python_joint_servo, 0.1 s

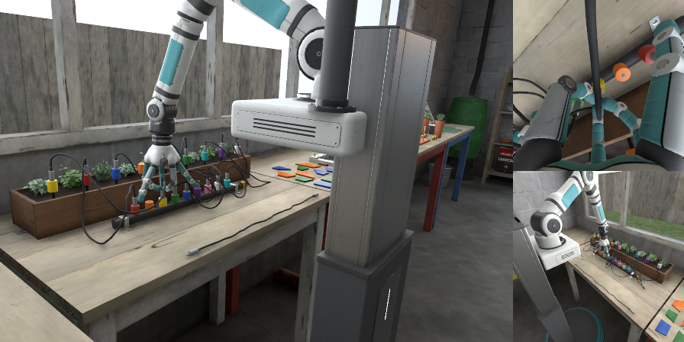R joints -13 51 108 0 21 12, 531 109 79, 1 0 -100, 100 0 1, 6, tips 0 -10 131, 104 -34 136, 8 9 133, -7 9 133, -104 -35 136. Torso joints 872. Base. Camera -383 826 455, 59 -77 -25, -78 -62 5
arm.servo_j([-0.224, 0.882, 1.886, 0.008, 0.365, 0.214])
arm.gripper.move(0.006)
arm.move_thumb(0.000, -0.010, 0.131)
arm.move_index(0.104, -0.034, 0.136)
arm.move_middle(0.008, 0.009, 0.133)
arm.move_ring(-0.007, 0.009, 0.133)
arm.move_little(-0.104, -0.035, 0.136)
torso.move(0.872)
base.move(0.000, 0.000, 0.000)

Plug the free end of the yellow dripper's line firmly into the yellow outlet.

arm.servo_j([-0.225, 0.899, 1.880, 0.008, 0.364, 0.213])
arm.gripper.move(0.000)
arm.move_thumb(0.000, -0.002, 0.127)
arm.move_index(0.102, -0.033, 0.137)
arm.move_middle(0.001, 0.000, 0.126)
arm.move_ring(-0.001, 0.002, 0.127)
arm.move_little(-0.107, -0.034, 0.134)
